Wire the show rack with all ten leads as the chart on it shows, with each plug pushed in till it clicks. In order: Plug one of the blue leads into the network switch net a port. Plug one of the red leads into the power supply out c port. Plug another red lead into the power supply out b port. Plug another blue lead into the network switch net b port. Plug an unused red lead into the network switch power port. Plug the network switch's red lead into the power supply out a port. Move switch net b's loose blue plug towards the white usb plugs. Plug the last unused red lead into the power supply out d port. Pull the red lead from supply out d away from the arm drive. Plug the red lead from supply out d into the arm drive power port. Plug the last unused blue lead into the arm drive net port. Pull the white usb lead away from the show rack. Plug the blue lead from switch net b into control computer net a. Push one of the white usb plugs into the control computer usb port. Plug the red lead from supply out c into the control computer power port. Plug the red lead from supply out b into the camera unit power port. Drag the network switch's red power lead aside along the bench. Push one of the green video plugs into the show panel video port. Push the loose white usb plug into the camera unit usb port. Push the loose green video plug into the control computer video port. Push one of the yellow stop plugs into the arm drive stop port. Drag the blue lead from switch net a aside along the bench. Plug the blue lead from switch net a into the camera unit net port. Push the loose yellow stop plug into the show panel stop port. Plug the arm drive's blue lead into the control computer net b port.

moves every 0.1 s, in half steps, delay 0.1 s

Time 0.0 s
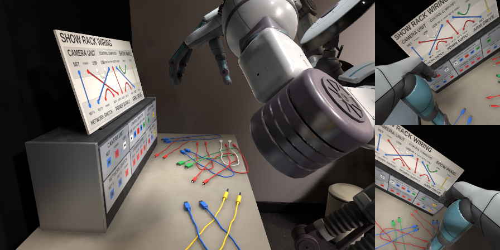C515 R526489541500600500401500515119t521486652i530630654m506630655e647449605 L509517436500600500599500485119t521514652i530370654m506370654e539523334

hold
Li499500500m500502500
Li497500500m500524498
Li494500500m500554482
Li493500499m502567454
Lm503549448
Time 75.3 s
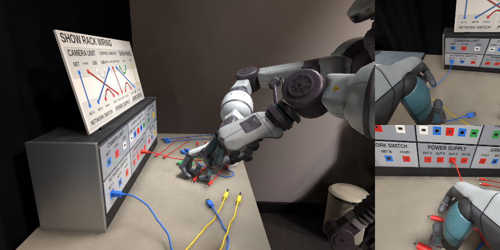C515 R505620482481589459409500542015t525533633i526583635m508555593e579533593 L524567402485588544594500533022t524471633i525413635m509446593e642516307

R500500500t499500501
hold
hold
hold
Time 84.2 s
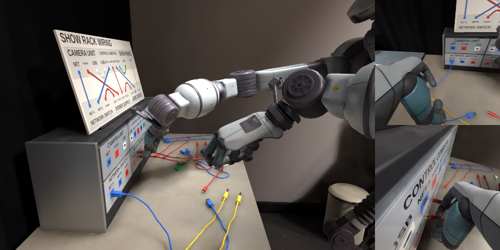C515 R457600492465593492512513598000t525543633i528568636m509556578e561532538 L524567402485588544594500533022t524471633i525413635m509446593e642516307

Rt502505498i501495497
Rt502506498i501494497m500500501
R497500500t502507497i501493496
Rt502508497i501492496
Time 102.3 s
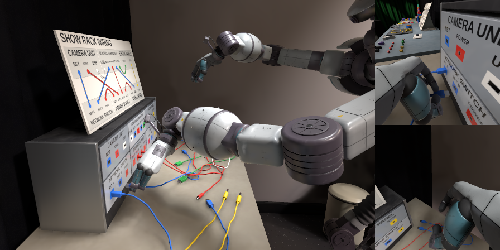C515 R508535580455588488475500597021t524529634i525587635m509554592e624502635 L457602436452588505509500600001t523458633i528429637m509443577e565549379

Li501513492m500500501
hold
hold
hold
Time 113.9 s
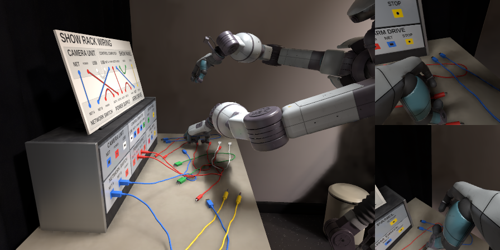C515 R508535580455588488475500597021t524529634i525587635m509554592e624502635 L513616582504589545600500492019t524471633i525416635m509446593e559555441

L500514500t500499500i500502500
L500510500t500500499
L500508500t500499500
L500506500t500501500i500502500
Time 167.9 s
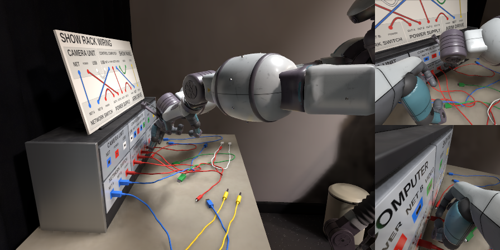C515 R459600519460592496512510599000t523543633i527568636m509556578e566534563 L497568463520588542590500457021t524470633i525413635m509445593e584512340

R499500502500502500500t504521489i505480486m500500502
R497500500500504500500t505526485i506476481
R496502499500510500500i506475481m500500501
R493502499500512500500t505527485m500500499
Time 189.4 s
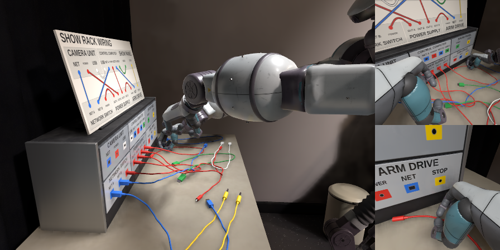C515 R468621566464585461427500568000t525545633i528570636m509554592e604541619 L497568463520588543590500457021t524470633i525413635m509445593e584512340

Rt499503500i500495499
Rt499503500i500496499
Rt499504500i501495499
hold
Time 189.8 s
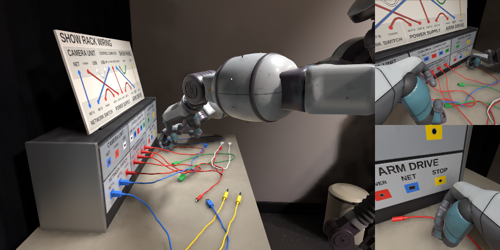C515 R468621566464585461427500568000t526548633i528566635m509554592e604541619 L497568463520588543590500457021t524470633i525413635m509445593e584512340

hold
Rt499503498i501496498
Rt499509495i501491494m500500497
R504508501502502497500t500514492i502487491m500499496
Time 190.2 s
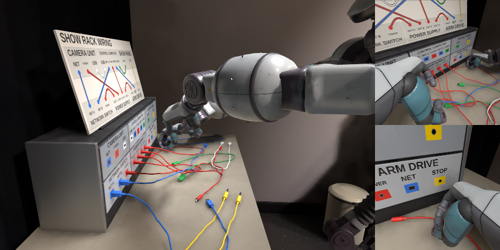C515 R468621566464585461427500569000t526548634i528565636m509554592e604541619 L497568463520588543590500457021t524470633i525413635m509445593e584512340

R512508502508502493500i502486491
R520506501513500487500m500500496
R528506500515500484500m500500496
R531506499518500484500m500500496
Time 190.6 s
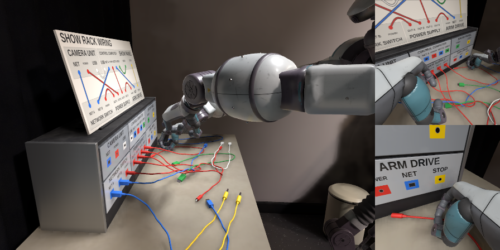C515 R471621566469589467428500569000t527549633i530564636m509554587e604539619 L497568463520588543590500457021t524470633i525413635m509445593e584512340

R530506501517500485500m500500496
R523508500513500487500m500500496
R516508500509500489500m500500496
Rm500501497
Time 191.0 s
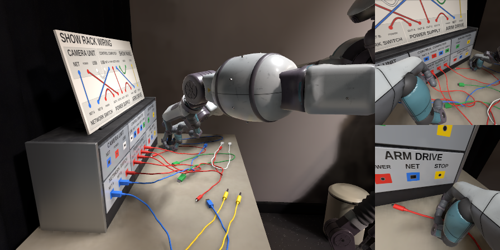C515 R477621567478595476428500569000t527549633i530564636m509554581e602536618 L497568463520588543590500457021t524470633i525413635m509445593e584512340

R504510501m500501498
Rm500502498
hold
R504510501
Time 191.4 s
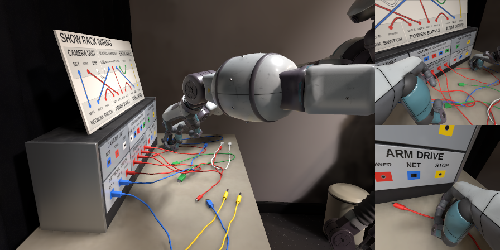C515 R477621567478595477428500569000t527549633i530564636m509555579e602536618 L497568463520588543590500457021t524470633i525413635m509445593e584512340

R509508502
R516508505e507494508
R525508507
R533504506
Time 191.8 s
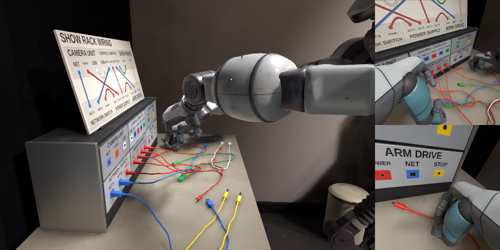C515 R479621567478595477428500569000t527549633i530564636m509556579e603535619 L497568463520588543590500457021t524470633i525413635m509445593e584512340

R538500507
R537494509
R528488507
R518486504t499510495i500490494
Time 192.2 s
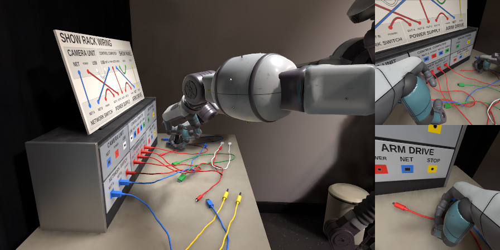C515 R487619569479595477428500569000t527549634i530564636m509556579e609534624 L497568463520588543590500457021t524470633i525413635m509445593e584512340

R509492502t498507497i499493496
hold
hold
Rt500507496
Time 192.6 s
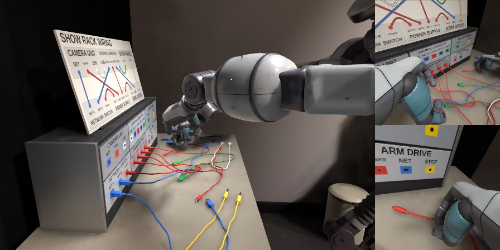C515 R488618569479595477428500569000t525548634i528565636m509556579e610534625 L497568463520588543590500457021t524470633i525413635m509445593e584512340

hold
hold
R507498501
R516496502
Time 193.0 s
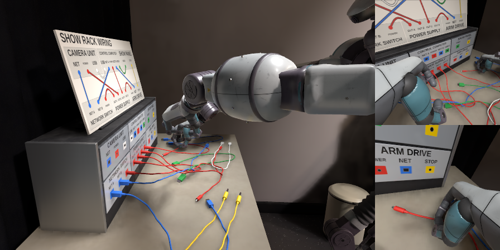C515 R489618569479595477428501569000t525548634i528565636m509556579e611534625 L497568463520588542590500457021t524470633i525413635m509445593e584512340

R529492508e520488516
R543486511e530484524
R550486511e536486526
R553490511
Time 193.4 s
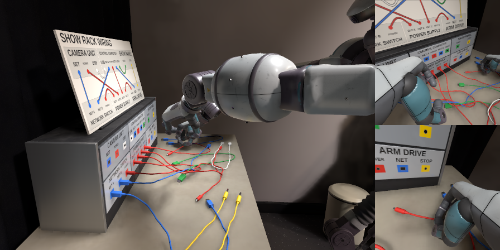C515 R497616571479595477428500569000t525548634i528565636m509556579e617531630 L497568463520588543590500457021t524470633i525413635m509445593e584512340

R551492510
R553498511
R553500511
R553500511
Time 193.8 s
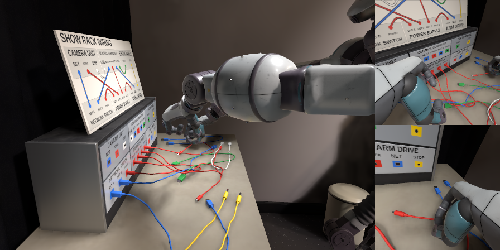C515 R507614573478595477428500569000t525548634i528565636m509556579e624531634 L497568463520588543590500457021t524470633i525413635m509445593e584512340

R554500509e542492521
R554500509e541488520
R553500511e538486517
R548500510e539494515
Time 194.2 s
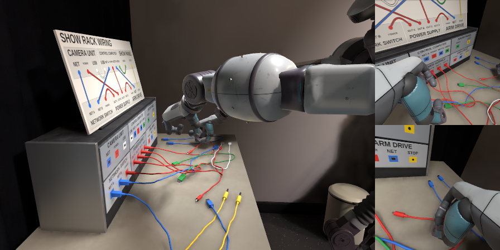C515 R518614575478595477428500569000t525548634i528565636m509556579e633529639 L497568463520588543590500457021t524470633i525413635m509445593e584512340

R535500507e530498511
R522502505e519498508
R512502502t500502497i501498497m500499503e508498503
Rt499494499i499509499m500498509
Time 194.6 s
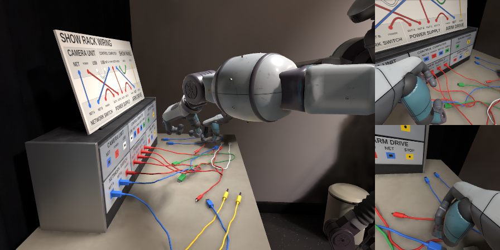C515 R525614576479595477428500569000t525548634i528565636m509556579e639528641 L497568463520588542590500457021t524470633i525413635m509445593e584512340

Rt499488500i498516499m500499509
Rt499487501i498516500m500500508
Rt500492500i499509500m499500507
Rt500497500
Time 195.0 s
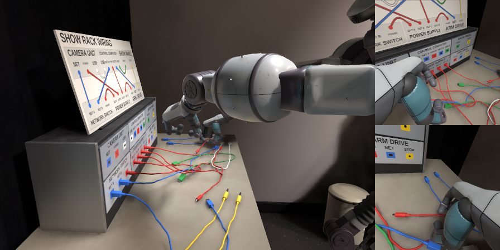C515 R525614577479595477428501569010t524537633i526580635m509554589e640528642 L497568463520588542590500457021t524470633i525413635m509445593e584512340

hold
R498492499
R496450499
R493410499
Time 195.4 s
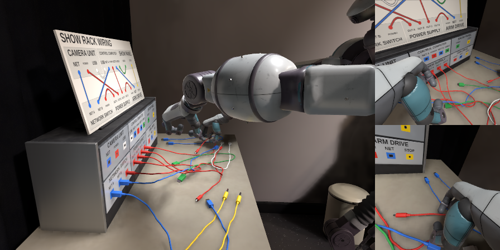C515 R525613576479595477428501569012t524536633i526581635m508554593e640528642 L497568463520588542590500457021t524470633i525413635m509445593e584512340

R500428500
R507472501
R506498502
hold
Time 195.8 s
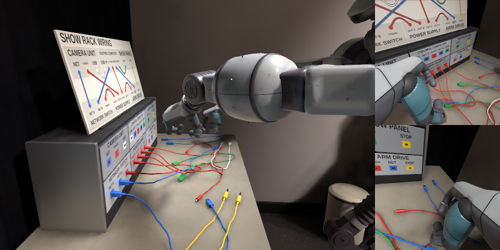C515 R525600576479595477428500569012t524536633i526581635m508554593e642524643 L497568463520588543590500457021t524470633i525413635m509445593e584512340

hold
hold
hold
hold
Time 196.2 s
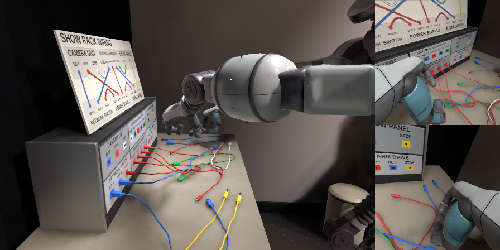C515 R525601577479595477428501569012t524536633i526581635m508554593e642524643 L497568463520588542590500457021t524470633i525413635m509445593e584512340

R500500500
R500498500
R498488499
R492478497e491486498
R469478488
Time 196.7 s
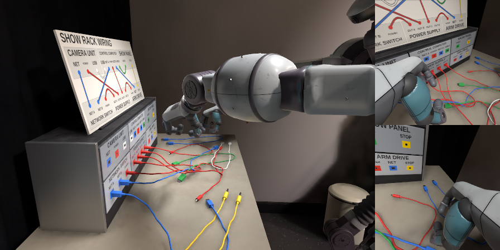C515 R525600576479595477428501569012t524536633i526581635m508554593e643524643 L497568463520588542590500457021t524470633i525413635m509445593e584512340

R439488477502498501500
R412512469499496502500
R398530465496494505500
R395538462490490510500e430526462
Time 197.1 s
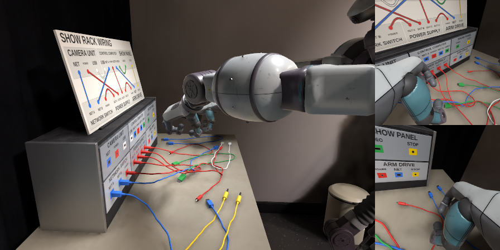C515 R511599571479595476426501568012t524536633i526581635m508554593e627526637 L497568463520588542590500457021t524470633i525413635m509445593e584512340

R402538466487486513500e442522467
R417532473486486514500e456520472
R436526477488488511500e469524478
R456514485493492509500
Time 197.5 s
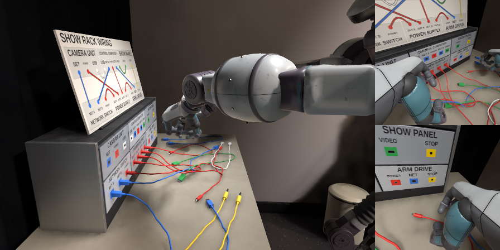C515 R493606564475591467421501561012t524536633i526581635m508554593e618529631 L497568463520588542590500457021t524470633i525413635m509445593e584512340

R475510493495496506500
R488506498
hold
hold
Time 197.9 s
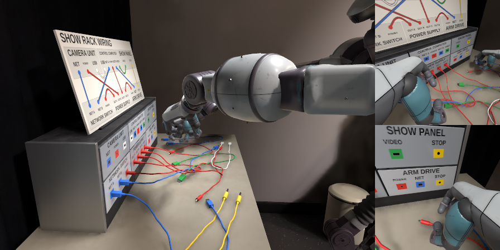C515 R486608562473589462418500558012t524536633i526581635m508554593e615532629 L497568463520588542590500457021t524470633i525413635m509445593e584512340

hold
R497504495
R490512490
R481522479502498501500
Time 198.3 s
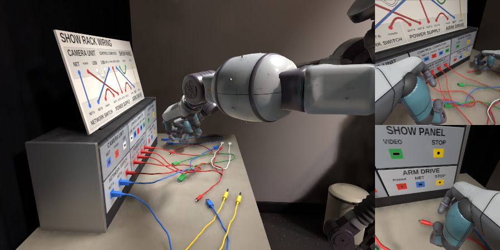C515 R485608562473588462418500558012t524536633i526581635m508554593e615532629 L497568463520588542590500457021t524470633i525413635m509445593e584512340

R474532474503496500500
R476540476e469516475
R482542481e475516477
R490536490
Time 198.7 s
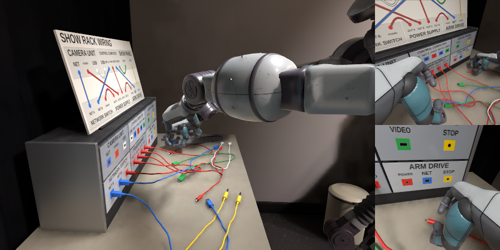C515 R480616557474589463417500556012t524536633i526581635m508554593e608536623 L497568463520588542590500457021t524470633i525413635m509445593e584512340

R494526498
R500520500
R500510500
hold
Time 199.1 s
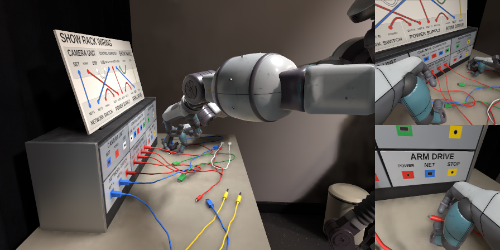C515 R479621556474589463417499556011t525536633i526581635m508554593e607538622 L497568463520588542590500457021t524470633i525413635m509445593e584512340

Rt499499501
Rt499501501i500498500
Rt499504501i500495500
hold
R498508499i501495500
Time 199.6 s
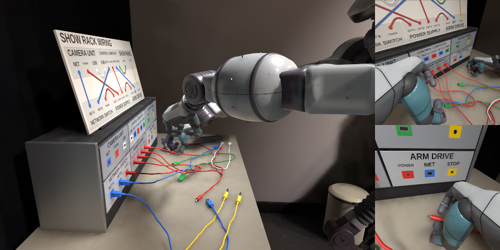C515 R480621556474589463417500556010t525537633i526580635m508554593e607538622 L497568463520588542590500457021t524470633i525413635m509445593e584512340

Ri501495500
Ri501495500
Rt499502500i500495500
Rt499503500i500495500
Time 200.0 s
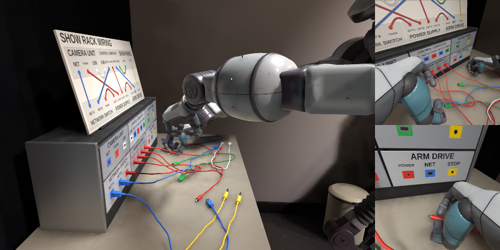C515 R479621556474589463417500556003t525540633i527573635m508554593e607539622 L497568463520588543590500457021t524470633i525413635m509445593e584512340

Rt499503500i500495500
Rt499504501i500498500
Rt499501500i500498499
Rt500504498i501495497m501500497
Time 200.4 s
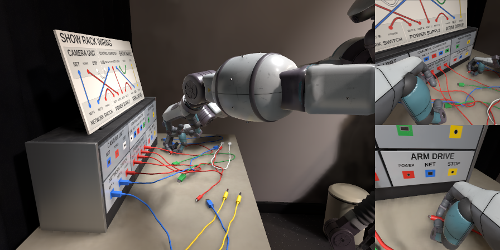C515 R479621556474589463417499556000t525542633i527569636m508554593e607539621 L497568463520588543590500457021t524470633i525413635m509445593e584512340

Rt500507496i502492495m501499496
Rt500508497i502492495
Rt500509497i502491496m500500496
Rm500500496
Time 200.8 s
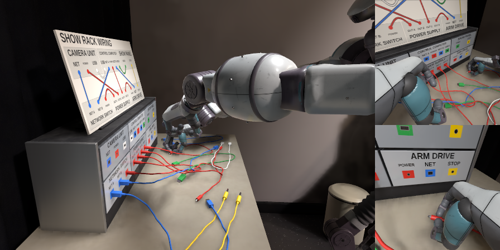C515 R479621556474589463417499556000t525543632i528568635m509553589e607539621 L497568463520588543590500457021t524470633i525413635m509445593e584512340

Rm500500496
Rm500500496
Rm500500496
hold
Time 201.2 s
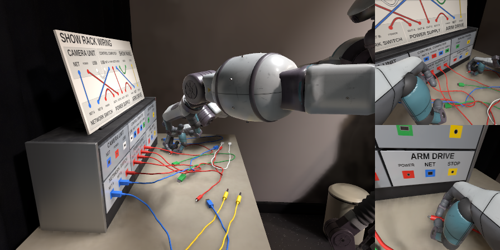C515 R479621556474589463417499556000t525543632i529568635m509553584e607539621 L497568463520588543590500457021t524470633i525413635m509445593e584512340

R500504503m500501497
R500500503
R500492500
R500478500500504500500m500501498
